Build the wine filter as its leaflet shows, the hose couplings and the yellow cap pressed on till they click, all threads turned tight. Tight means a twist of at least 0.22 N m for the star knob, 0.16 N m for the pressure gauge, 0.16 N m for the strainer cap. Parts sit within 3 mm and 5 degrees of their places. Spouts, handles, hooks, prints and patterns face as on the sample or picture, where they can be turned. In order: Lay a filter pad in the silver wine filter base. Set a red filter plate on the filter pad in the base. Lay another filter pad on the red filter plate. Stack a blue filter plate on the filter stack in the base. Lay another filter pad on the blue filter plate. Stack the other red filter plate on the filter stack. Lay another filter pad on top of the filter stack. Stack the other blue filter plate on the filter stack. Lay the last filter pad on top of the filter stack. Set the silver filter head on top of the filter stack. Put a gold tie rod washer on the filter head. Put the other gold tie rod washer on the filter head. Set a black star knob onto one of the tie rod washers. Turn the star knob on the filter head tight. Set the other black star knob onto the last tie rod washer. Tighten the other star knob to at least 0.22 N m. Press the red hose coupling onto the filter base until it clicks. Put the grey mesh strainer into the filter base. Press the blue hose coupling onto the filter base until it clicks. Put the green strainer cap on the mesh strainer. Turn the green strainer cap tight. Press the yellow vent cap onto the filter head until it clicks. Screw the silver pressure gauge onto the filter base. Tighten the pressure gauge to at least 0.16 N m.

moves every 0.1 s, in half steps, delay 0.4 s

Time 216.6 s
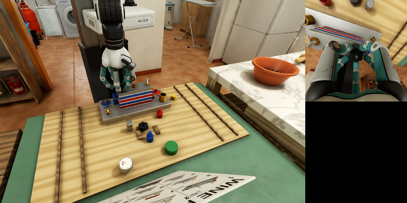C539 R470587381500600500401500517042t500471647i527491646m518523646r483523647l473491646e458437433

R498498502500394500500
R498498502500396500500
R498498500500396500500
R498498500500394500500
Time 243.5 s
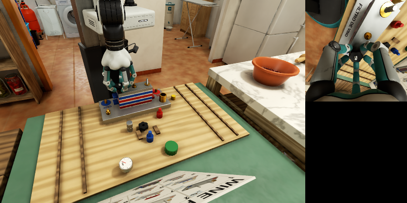C539 R470588381500600500506500400042t500471647i528491647m517524647r483524647l472491646e458438432

R498498502500396500500
R498498500500396500500
R500498500500394500500
R500500502500394500500
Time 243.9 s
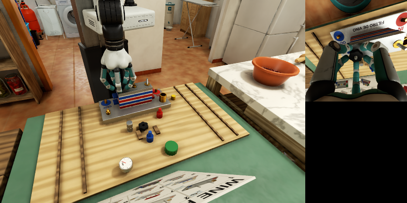C539 R470588381500600500576500435042t500471647i528491647m517524647r483524647l472491646e458438432

R498500502500396500500
R498498502500396500500
R498498502498396500500
R498498502498402500500
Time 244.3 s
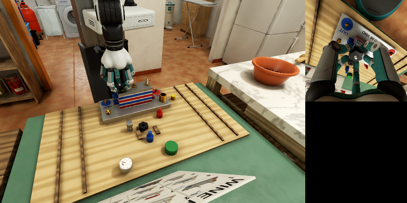C539 R470588381500600500600500509042t500471647i528491647m517524647r483524647l472491646e458438432

R498498502500418500500
R498498500500434500500
R498498500500444500500
R498498502500448500500
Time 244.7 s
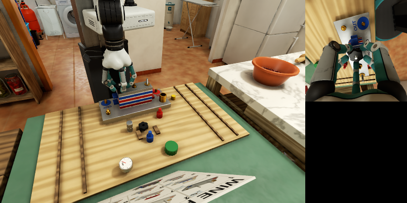C539 R470588381500600500564500577042t500471647i528491647m517524647r483524647l472491646e458438432

R500500502500454500500
R500500502500464500500
R498498500500480500500
hold
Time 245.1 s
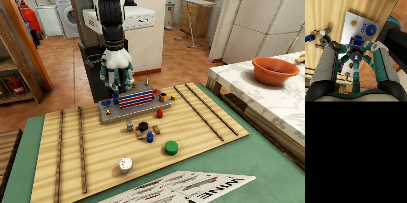C539 R470588381500600500519500598042t500471647i528491647m517524647r483524647l472491646e458438432

R498498502
hold
Rt500502500i498500500m499498500r501498500l501500500
R498498502500498500500t500505500i494501500m497496500r503496500l504501500
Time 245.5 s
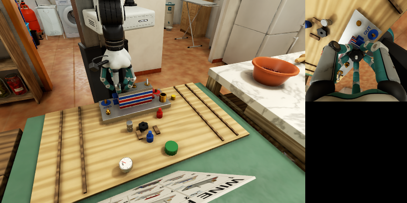C539 R470588381500600500497500600042t500471647i528491647m517524647r483524647l472491646e458438432

Rt500505500i494502500m497496500
Rt500505500i494502500m497495500r503496500l504502500
R498500502500502500500t500500499i499500499m497495500r503496500l505502500
R498500502500516500500m500499500r500499500l502501500
R500500502500532500500t500507497i491503496m496494496r504494496l506501497
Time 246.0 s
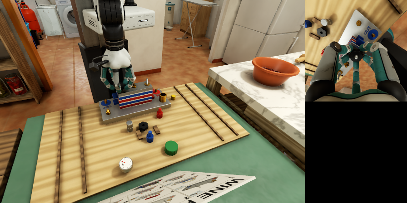C539 R470588381500600500496500600037t500474647i525492647m515522647r485522647l474492647e458438432

R498500500500544500500t500512496i485506494m492490494r507490494l511503494
R498500500498552500500
R498498502498566500500t500510496i487504494m492491494
R500498502500582498500i486504494m492489494r507489494l511502495
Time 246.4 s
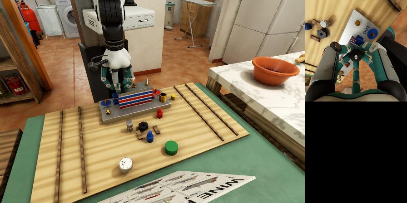C539 R470588381500600500501500600034t500474647i525491647m515519648r486520647l476493647e458438432

R500498502500592498500i487504494m493490494r506490495
R498498502500598500500t500511495i486504493m492489493r507488493l512503494
R498498502500600500500t500512494i484505492m491488492r508487492l514503493
R498498502500600500500t500513494i483505491m490487492r509486492l515503492
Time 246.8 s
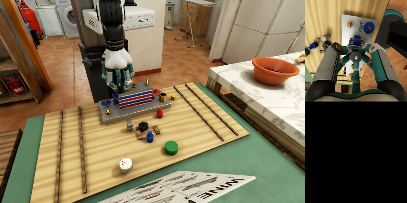C539 R470588381500600499540501591032t500476647i523493647m514519647r487520647l477493646e458438432

R498498502500602498500
R500498502500602498500t500511495i485504493m491488493r508487493l514503493
R500498502500602500500t500509496i488503495m493491495r506490495l511502495
R498498502500602500500
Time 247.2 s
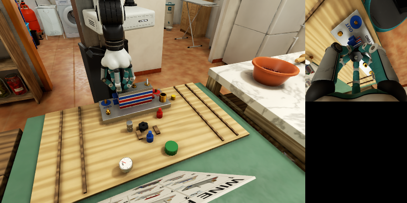C539 R470588381500600500595500533032t500476647i523493647m514519646r486520646l477493646e458438432

R498498502500600498500t500511495i485504493m492489493r508488493l513503494
R498498502500600498500t500510496i487503494m492490494r507489494l512502495
R500498502500602500500
R500498502500602500500i487504494
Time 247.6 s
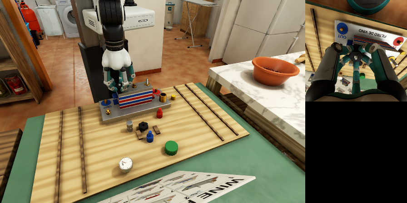C539 R470588381500600500590500457032t500476647i523493647m514519646r486520647l477493646e458438432

R500498502500602500500t500512495i485505493m490488493r508486493l514502493
R500498502500602500500t500513494i483506492m489487492r508485492l516502492
R500498502500602500500
R500498502498602500500i484506492
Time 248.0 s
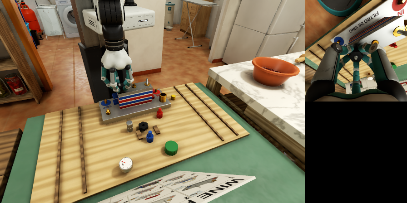C539 R470588381500600500536500407032t500476647i523492647m514519647r487520647l477493646e458438432

R500498502498600500500r508484491
R500498502500596498500
R500498502500586498500m487488491l516499492
R500498502500572500500i486510492m485490491r505482491l517496492
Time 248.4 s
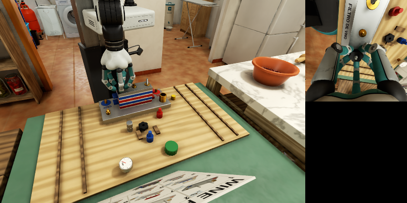C539 R470588381500600500461500408032t500476647i523492647m514519647r487520647l477494646e458438432

R500498502500558500500i487512492m483491491l518494492
R500498502500548500500
R500498504498542500500i487513492m483492491r503481491l518493492
R500498504498540500500
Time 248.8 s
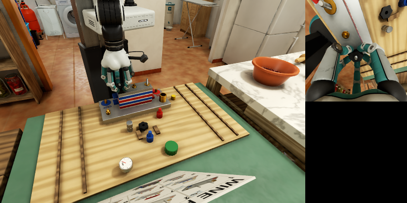C539 R470588381500600500412500452032t500476647i521489647m517517646r489521646l476497646e458438432

R500498502500542500500i488513492m482492491l519492492
R500498502502544500500
R500498504500544500500
R500498504500544500500
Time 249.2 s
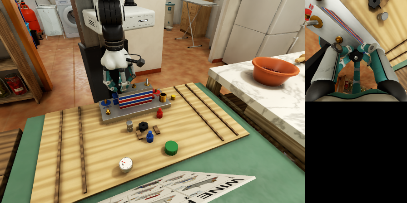C539 R470588381500600499401500484032t500476647i521490647m516517646r488521646l477496646e458438432

R500498502500538500500i489515492m480493491r503481491
R498498504500524500500i490515493l516502492
Ri491514494r501478491l516505492
hold
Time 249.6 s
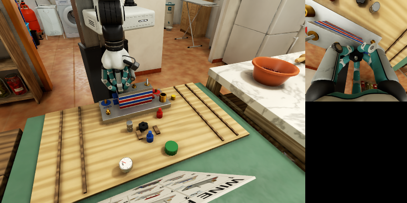C539 R470588381500600500401500515031t500477647i521490647m517517646r488521646l477492646e458438432

Ri490515493l515505492
R498498504500504500500
R498498504500510500500t501510495l515507492
R498498504500516500500
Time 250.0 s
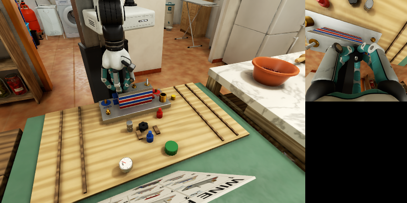C539 R470588380500600500404500528032t500478646i521491646m515519647r489522646l479488646e458438432

R498498504500516500500
R498498504500518500500
R496498504500522500500t501510495m483490491l515506492
R498498504502526500500
R498500504502526500500t501511495i489507494m483491491l515506492
